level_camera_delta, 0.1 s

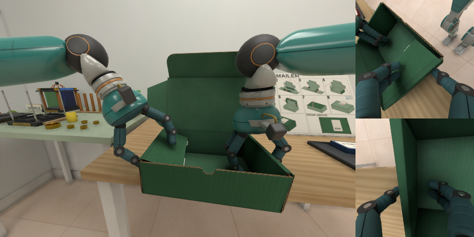R 183 182 242, 15 99 0, -98 15 13, 55, tips 0 -36 145, 12 35 146, -12 36 147. L -46 138 237, 56 82 -9, -72 43 -54, 63, tips 0 43 145, 12 -36 146, -12 -38 146. Base. Head 7 16. Camera 987, 0 27 96, 100 0 0

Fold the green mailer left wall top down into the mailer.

R502514499499500497514t500500500i500520502m500507502 L506505503505499514496t500495501i500494501m500498501 B500500500 E499499
